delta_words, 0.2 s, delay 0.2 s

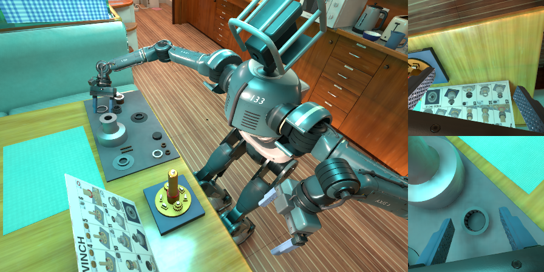R -437 701 879, -2 82 -57, -100 -1 3, 63. L 209 519 250, -34 94 -1, 6 1 -100, 110. Base. Camera 772, 6 68 73, 100 -9 0

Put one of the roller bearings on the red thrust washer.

R right 5 down 28 near 5 tipaway 0 close 6 L right 0 B500500500
